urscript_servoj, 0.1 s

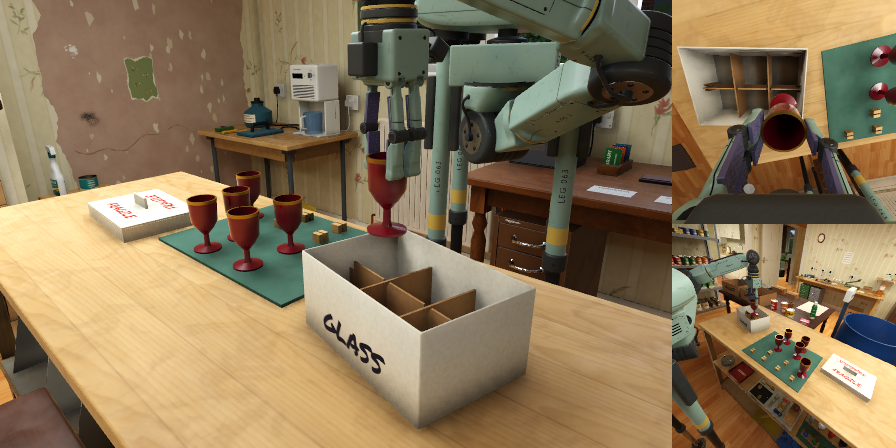R joints -43 112 67 91 -114 -111 -24, 696 -64 1080, 0 -1 -100, -55 -84 1, 50. Torso joints 619. Base. Camera 1253 134 1208, -85 -41 -34, -43 90 -3
servoj([-0.7443, 1.9548, 1.1697, 1.5865, -1.9930, -1.9287, -0.4215])
rq_move(148)
set_torso([0.619])
set_base([0.000, 0.000, 0.0000])

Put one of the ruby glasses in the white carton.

servoj([-0.7911, 1.9386, 1.1733, 1.5337, -1.9525, -1.9512, -0.3146])
rq_move(158)
